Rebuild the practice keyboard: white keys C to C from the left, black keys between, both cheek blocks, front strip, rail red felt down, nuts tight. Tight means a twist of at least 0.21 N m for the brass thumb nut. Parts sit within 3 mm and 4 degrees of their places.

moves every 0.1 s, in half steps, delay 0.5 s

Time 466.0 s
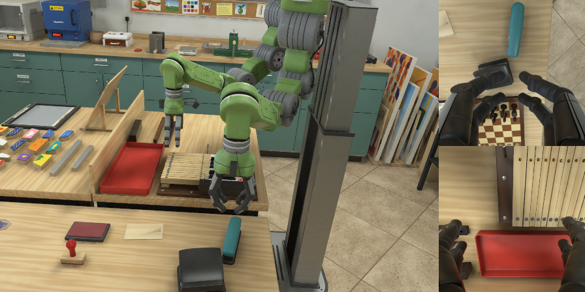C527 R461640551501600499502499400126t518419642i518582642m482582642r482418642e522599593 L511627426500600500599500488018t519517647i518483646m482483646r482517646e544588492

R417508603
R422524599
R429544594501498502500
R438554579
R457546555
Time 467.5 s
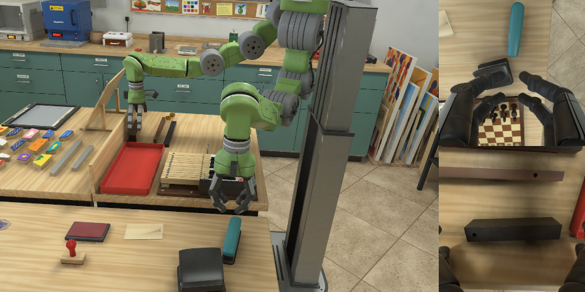C527 R418653605500600500505500400126t518402629i518599631m482599631r482401631e494587614 L511627426500600500599500488018t519517647i518483646m482483646r482517646e544588492

R503518503
R503510501
hold
hold
Rt500503503i500497501m500497501r500501500
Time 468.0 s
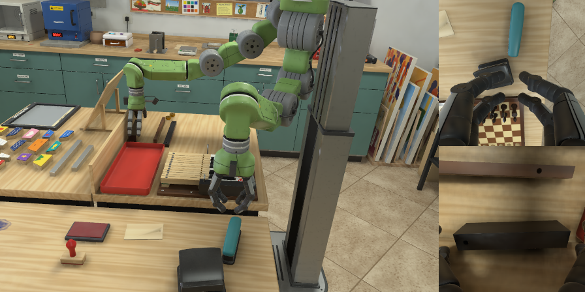C527 R417660604500600500505500400126t518402629i518599631m482599631r482401631e494587613 L511627426500600500599500488018t519517647i518483646m482483646r482517646e544588492

Rt500508508i500491505m500491505r500507504
Rt500510509i500489507m500489507r500511507
Rt500504503i500495503m500495503r500510506
Rt500504503i500495503m500501500r500498498
Ri500495502m500495502r500503501
Rt500509504i500487506m500486507r500511506
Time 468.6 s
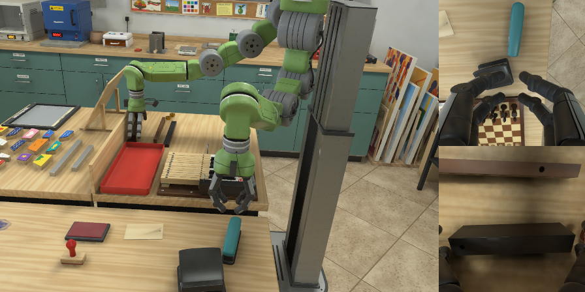C527 R417662604499600499505500400126t518403629i518598632m482598632r482401631e494587613 L511627426500600500599500488018t519517647i518483646m482483646r482517646e544588492

Rt500514506i500479509m500476511r500521511
Rt500514505i500478508m500475511r500523511
Rt500509504i500484505r500523511
Rt500489496i500517494m500496504r500507505
R503498503i500522492m500495504r500508505
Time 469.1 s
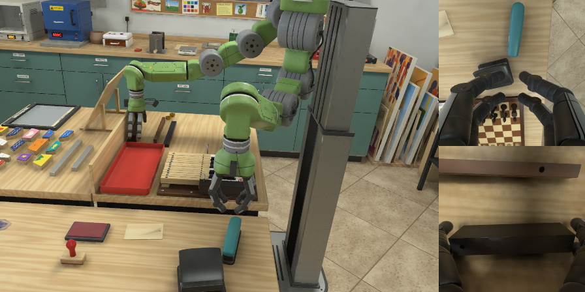C527 R417662604499600499505499400126t518412638i518586638m482593634r482406634e494587613 L511627426500600500599500488018t519517647i518483646m482483646r482517646e544588492

R503494503m500493505r500509506
R507494502m500491506r500510507
R513496501m500490506r500511506
R526498501m500489507r500512507
R535498502m500488507r500513507
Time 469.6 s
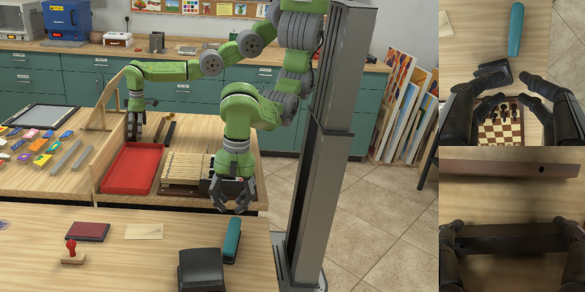C527 R417662604499600500505500400126t518420642i518574645m482592635r482407635e494587613 L511627426500600500599500488018t519517647i518483646m482483646r482517646e544588492

R537498503m500486508r500513507
R537500501m500485508r500514507
R528500500m500484508r500515508
R518500502t500496497i500504497m500488506r500511505
R510500503t500490492i500511493m500495502r500503502
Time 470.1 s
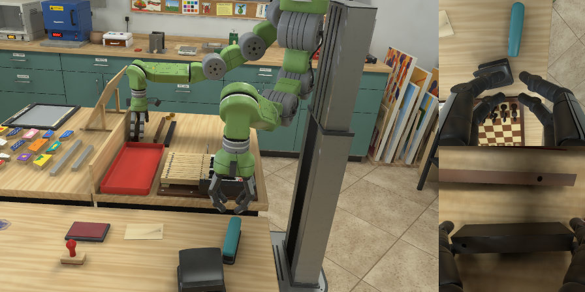C527 R420661604499600500505500400126t518413639i518587639m482593636r482409636e497590614 L511627426500600500599500488018t519517647i518483646m482483646r482517646e544588492

Rt500490491i500512493m500498501r500500501
R503498501m500499501r500499500
Rm500501500r500499499
Rm500502499r500499498
Rm500503498r500498498
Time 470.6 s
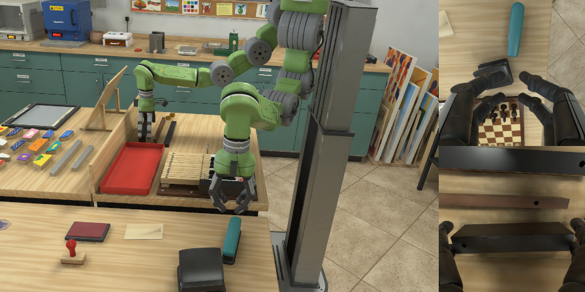C527 R427661604499600499505499400126t518411637i518588637m482592636r482409636e505598614 L511627426500600500599500488018t519517647i518483646m482483646r482517646e544588492

R503494501m500504497r500496497
R503486501m500504497r500496497
R501474502m500503497
R501466502r500498499
R503466503
R503470503m500502499
